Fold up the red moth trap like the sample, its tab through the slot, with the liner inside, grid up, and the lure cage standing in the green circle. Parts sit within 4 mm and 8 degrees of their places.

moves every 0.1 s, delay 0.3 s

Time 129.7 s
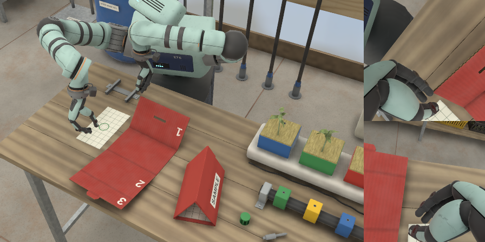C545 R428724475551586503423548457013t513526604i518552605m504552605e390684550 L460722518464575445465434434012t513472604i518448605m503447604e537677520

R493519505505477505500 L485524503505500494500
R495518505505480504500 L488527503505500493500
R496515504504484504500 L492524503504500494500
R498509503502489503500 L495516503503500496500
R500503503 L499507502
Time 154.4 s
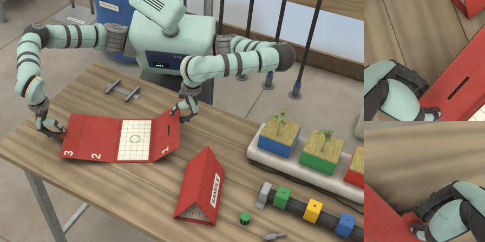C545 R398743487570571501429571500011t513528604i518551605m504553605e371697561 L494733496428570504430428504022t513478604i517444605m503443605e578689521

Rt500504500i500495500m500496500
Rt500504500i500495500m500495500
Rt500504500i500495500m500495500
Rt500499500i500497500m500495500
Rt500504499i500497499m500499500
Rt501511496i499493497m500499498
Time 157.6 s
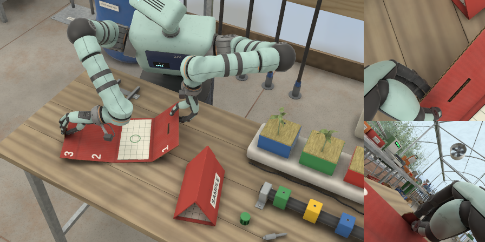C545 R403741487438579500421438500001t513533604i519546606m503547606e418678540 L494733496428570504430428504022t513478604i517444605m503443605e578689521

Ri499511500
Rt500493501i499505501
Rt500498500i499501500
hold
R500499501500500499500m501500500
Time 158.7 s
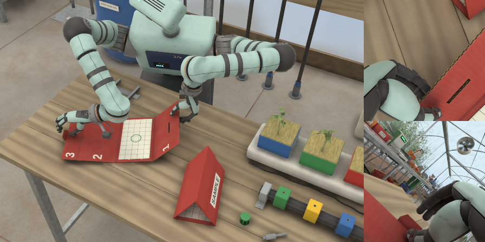C545 R403741487447585500415447500025t513520604i518558605m504558605e413678542 L494733496428570504431428504022t513478604i517444605m503443605e578689521

R489495501500500467500
R489494501499500469500
R489495501499500471500
R489496502500500473500
R492498504500500476500
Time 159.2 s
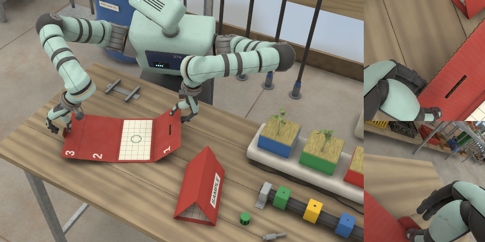C545 R399739487509600501400509500024t513521604i518558605m504558605e387682554 L494733496428570504431428504022t513478604i517444605m503443605e578689521

R495501507500500479500
R498505515500500482500
R500508523500500483500
R502508527500500485500
R503508526501500488500
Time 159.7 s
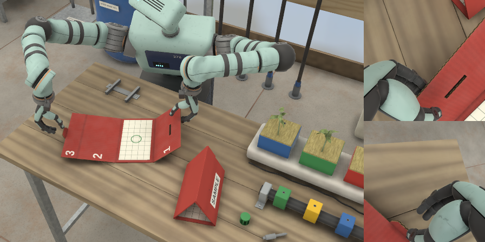C545 R396738488555584500416555499024t513521604i518558605m504558605e374691562 L494733496428570504430428504022t513478604i517444605m503443605e578689521

R502506518501500493500
R502502510500500497500
R501500504500500499500
hold
hold
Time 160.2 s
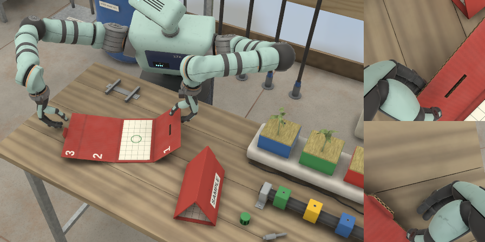C545 R397742500574568500432574500024t513521604i518558605m504558605e365697574 L494733496428570504430428504022t513478604i517444605m503443605e578689521

hold
R508499501t500504500i500496500m500497500 L502500501500499501500t500496500i500503500m500504500
R514500501i500498500m500499500 L503501501500497501500i500501500m500502500
R518501501t500501500m500499500 L503501501500496500500t500499500m500502500
R518501501500499500500t500502500i500499500m500499500 L503501501500496500500t500498500i500501500m500501500
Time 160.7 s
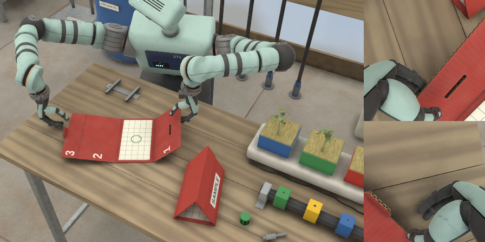C545 R397743500574567500433574500024t513521604i518558605m504558605e365697575 L494733496428570504431428504022t513478604i517444605m503443605e578689521

R515500500t500508498i500494499m500497499 L502501501500497500500t501492498i500505499m500504499
R511500501t500501500i500499500m499500500 L502501501500498500500t500499500i500499500m500501500
R506499501t500506499i500496499m500498500 Lt500494498i500503499m500503499
Rt499497501i500502501m500500501 Lt499503501i500499501m500499500
Rt500502500i500498500m500499500
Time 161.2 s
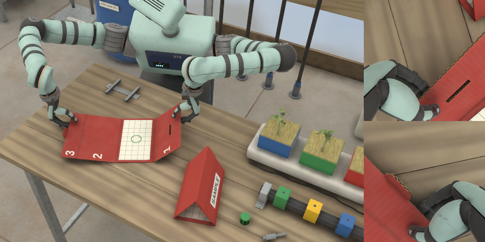C545 R406744500574567501433574499013t513527604i518553605m504554605e366697572 L495734496428569500431428500011t513472604i517448604m503448605e579690521

Rt500499501i500500501m500498500 Lt500502502m500502501
Rt500503500i500496500m500495500 Lt500497500i500504500m500504500
Ri500496500 Lt500495500i500505500m500505500
Rt500504500i500495500m500495500 Lt500494500i500505500m500505500
Ri500495500m500495500 Li500505500m500505500
Rt500503500i500495500m500495500 Lt500495500i500505500m500505500
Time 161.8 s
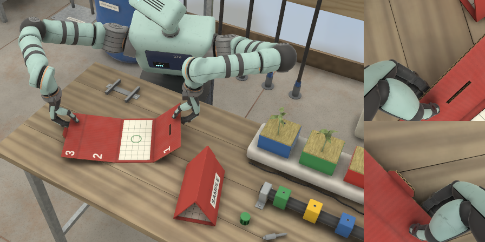C545 R407744500574567501433574499009t513529604i518551605m504551605e366697572 L495734496428569499431428499010t513472605i517449605m503450605e579690521

Rt500498500i500499500m500495500 Lt500498500i500506500m500501500
Rt500503499i499497499m500499499 Lt500495498i500502499m500502499
Rt501510497i499493497m500499499 Lt501489496i500506497m501504498
R501499501t501517494i499490496m500497498 Lt502482493i499510495m501506497
Rt502518493i499489495m500495497 Lt502481492i499509495
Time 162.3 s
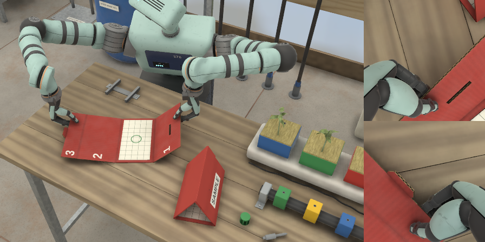C545 R406744500574567501433574499003t513530605i518547606m503545606e366697572 L495734496428569499431428499000t513468605i518455606m503455606e579690521

hold
R501498501
R502493501500500499500i500490496 Lt502483493i500509495
R503488501
R506482501500500499500 L501499502500500501500
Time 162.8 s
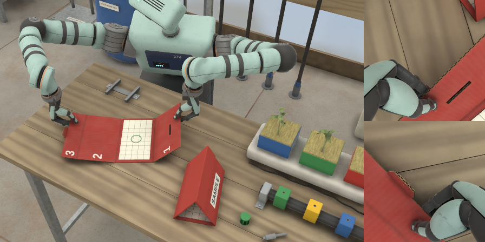C545 R407744500574567501433574499000t513533604i517544605m503545605e366697572 L495734496428569499431428499000t513466604i517456605m504455605e579690521

R508478501500500498500
R510476502 L502499501500500501500
R511477502500500501500
R514478501500500505500 L501500501
R516478500500500508500
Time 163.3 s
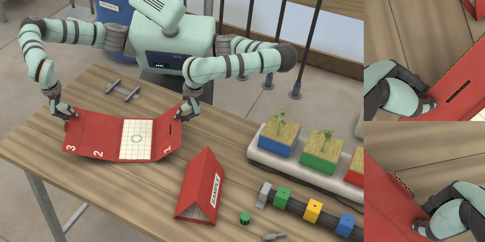C545 R410735500576565501435576499000t513533604i518544605m503545604e367695572 L495734496427568500432427499000t513466604i518455605m504455605e580690521

R519478501500500509500 L500500501500500501500
R521480501500500510500
R523481501500499511500
R524482501500499512500 L499501500
R525484501500500513500
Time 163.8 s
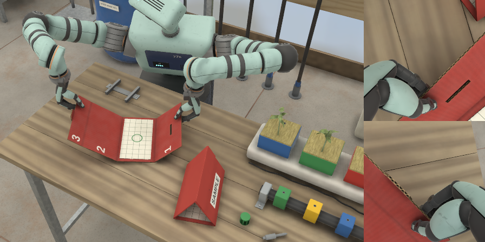C545 R416725500568573501427568500000t513533604i518544605m503544604e371689568 L496735496427568500432427499000t513466604i518455605m504455605e580691521

R526486501500500513500
R526487501500500511500 L498500501
R527488501500500510500
R527491501500500509500
R527493501500500509500
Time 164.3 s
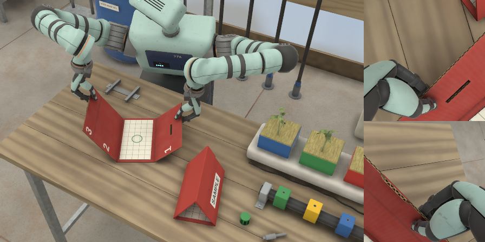C545 R428716501549587501413549499000t513533604i518543605m503544604e383679561 L496735496426568500432426499000t513466604i518455605m504455605e580691521

R526496501500500508500 Lt503484493m500506497
R526499501500500507500
R526501501500500506500t501517493m501497500
R525502501500500505500
R524504501500500505500
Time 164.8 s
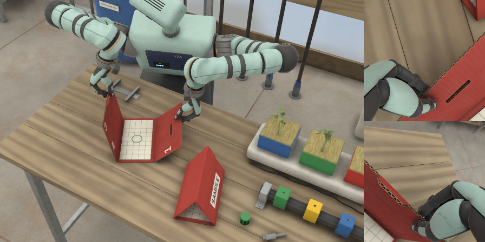C545 R442712501534594501406534499000t513532604i518543604m503544603e398671556 L496735496426568500432426499000t513465604i518455605m504455605e580691521

R523505501500499504500
R521507501500500503500
R519508501500500503500
R511506501i499493497m500498499
R501503500
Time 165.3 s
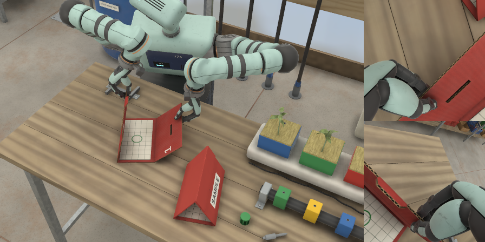C545 R455713501525597501403525499000t513532604i518543604m504543604e411668551 L496735496426568500432426499000t513465604i518455605m503455605e580691521

R489500500500500497500
R479498501500500494500
R471497500500500493500 L497499500500500499500
R467497500500500492500 L497498500
R466499500501500491500 L498498501499500499500
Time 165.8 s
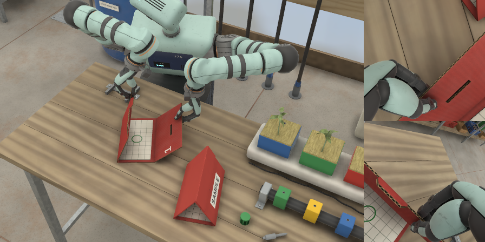C545 R457714501525597500403525499000t513532604i517542604m504543604e414668550 L496735496426568500432426499000t513465604i518455605m503455605e580691521

R467501500501500491500 L498498501
R467505500500500490500 L498498500500499498500
R466509501500500488500
R466512501501500486500 L499498501500500499500
R468514500501500486500 L499498501
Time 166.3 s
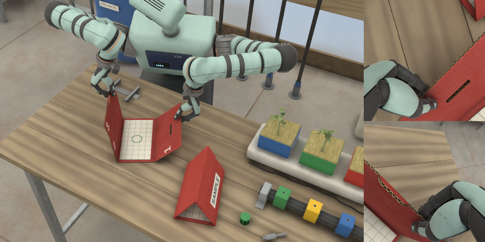C545 R440713500540592501408540499000t513532604i517543604m504543604e397672556 L495734496427569499431427500000t513465604i518455605m503455605e580690521

R475512500500500489500 L499498501500500499500
R484508501500500493500t501513495i500494498m500498499 Lt502488495i499507497m500505497
R492504501500500496500t500504498i500498499m500499499 Lt501496499i500502499m500502499
Rt500499500i500500499m500500499 Lt500501500i500499500m500499500
Rt500498500i499501500m500501500 Lt500501500i500499500m500499500
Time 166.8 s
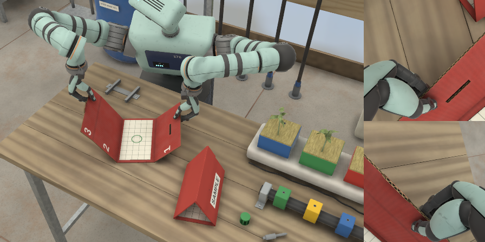C545 R425718500560580501420560499000t513533604i518544605m504544605e380682562 L495734496429570499430429499000t513465604i518455605m503455605e578690521

Rt500498500i500502500m500502500 Lt500502500i500498500m500498500
Rt500498500i500502500m500503500 Lt500502500i500498500m500497500
Rt500495500i500506500m500506500 Lt500506500i500494500m500494500
Rt500490500i500512500m500511500 Lt500511500i500489500m500489500
Ri500511501m500510501
hold
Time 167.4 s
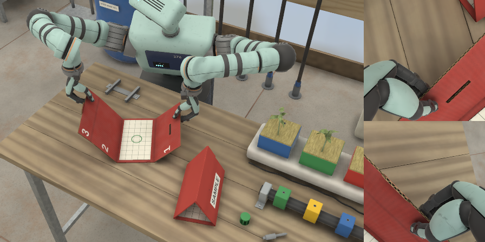C545 R424719500562579501421562499003t513530604i518546605m504547604e378684564 L495734496429570499430429499004t513469604i518453605m503452605e578689521

Lt500503500
hold
Ri500501500
hold
hold
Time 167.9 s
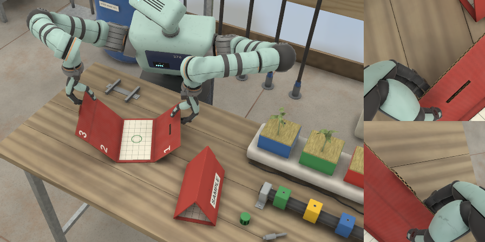C545 R424719500562579501421562499025t513520604i518558606m504558605e378684564 L495734496429570499430429499025t513479604i518442605m503442605e578689521

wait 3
R500499501
L500499501
hold
hold
R497491501 L505493502
R492482501 L509486503
R489477502 L513481503
R487478502t500497501i500503500m499504500 L516480502t500503500i500497500m500497500
R485483500t500491501i500509500m499509500 L518480498499500499500t500509500i500492500m500492500
R484488499499500501500t500486500i500514500m500514500 L518480492498500498500t500511500i500489500m500489500
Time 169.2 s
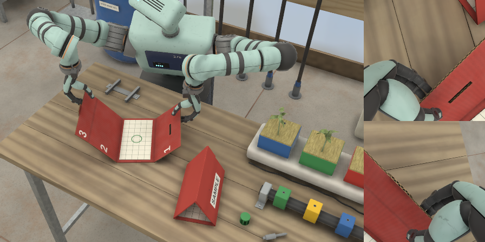C545 R422716500562579501421562499026t513520604i518559606m504558605e378682565 L497732496429570499430429499025t513479604i518442605m503441605e580689522

R481492498496501501500t500483500i500516500m500517500 L517479481495501495500m500492500
R477493497493501500500t500482500i500517500m500518500 L517477469492501492500
R473494497491501500500t500486500m500514500 L516477459489502488500
R472495496489502501500i500508499 L516478452486502486500
R472496494487502502500 L517481449485502486500
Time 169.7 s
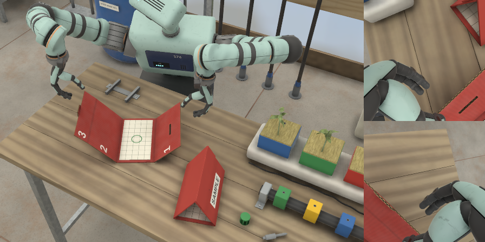C545 R412708499561579497421561498058t512504605i518575606m503575605e377681569 L507720490433574496426433504046t513490604i518431605m503431605e582684527

R472496494486502502500 L518485449485501486500
R473496494485503501500 L521491452486501487500
R474497495486503501500 L523497455487501488500
R477497495487502501500 L527501456488501489500
R481497495489502501500 L531504456488502489500
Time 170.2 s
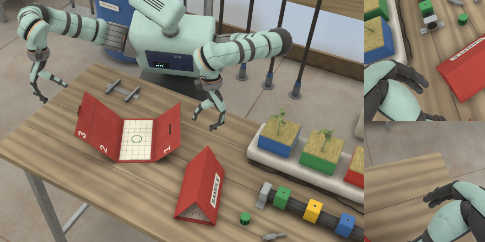C545 R397706495560578480420558487079t512494604i518586605m503586605e371685575 L516711465450584481414453519048t513491604i518430605m503430605e573679526

R487497497492501501500 L533506457488502489500
R493498499495501500500 L532508458489501490500
R497498500 L529510459490501491500
L524512462490501492500
L515514466492501493500
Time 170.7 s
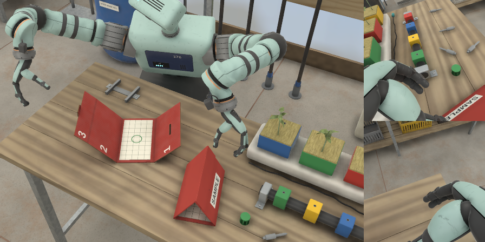C545 R385705492558572461418553478079t512494604i518586605m503586605e365691583 L534713438468587463407479529048t513491604i518430605m503430605e569683521

L508518470494501494500
L504526472495500496500
L501533473495500497500
L500533478496501497500
L500528485497501498500
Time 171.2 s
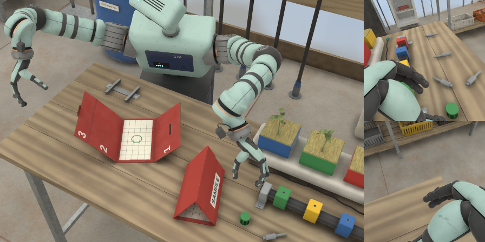C545 R384705491558571459419553478079t512494604i518586605m503586605e365691583 L543721418479585453406495533048t513491604i518430605m503430605e563692513

L499515493
L500504499
hold
hold
hold
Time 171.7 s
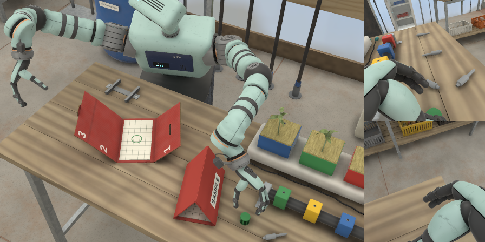C545 R384705491558571460419554478079t512494604i518586605m503586605e365691583 L543735409482584449406500534048t513491604i518430605m503430605e559700509

L500508501
R501499501 L500516501t500496500i500503500m500503500
L501517501i500502500m500501500
L501515502500499500500t500492499i500505500m500502500
L501513502t500499500i500501500
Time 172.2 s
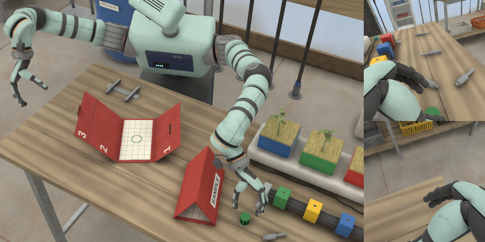C545 R384705491558571460419554478079t512494604i518586605m503586605e365691583 L543738409482584449406500534048t513491604i518430605m503431605e560702508

L501511502t500496500i500503500m500502500
L501508502t500502500i500501500
L501505502
hold
hold
